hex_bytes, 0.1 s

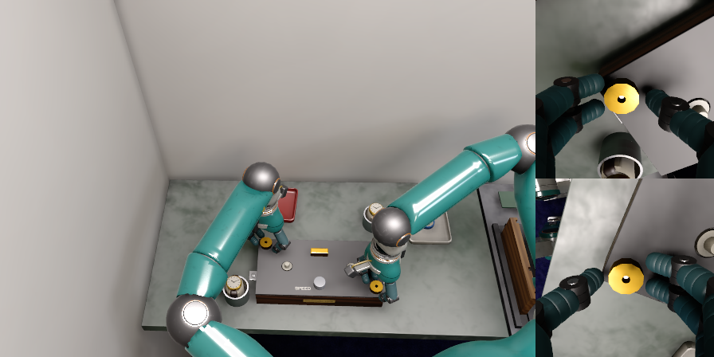R 187 1094 541, 0 100 0, -40 0 91, 33, tips 0 -26 145, 12 25 147, -12 25 147. L -50 1093 656, 0 100 0, 81 0 -59, 33, tips 0 25 146, 12 -24 147, -12 -24 147. Base. Camera 1963, -3 79 61, 100 4 0

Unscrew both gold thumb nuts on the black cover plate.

8008008007FD807AA3BC08008008008008008008008008007FD7FB802804802AA2BE6800800800800800800800800800800800800
